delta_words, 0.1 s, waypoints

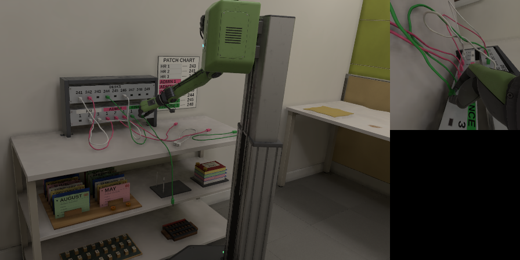R -265 507 1840, -40 70 59, -85 -5 -52, 2, tips 16 35 124, 16 59 125, 7 45 63, -10 43 55. Base. Camera 1352, 2 30 95, 100 -7 0

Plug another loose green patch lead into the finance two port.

R left 6 down 2 away 8 tipaway 3 close 2t505534483i507467481m500500501r500500500 B500500500
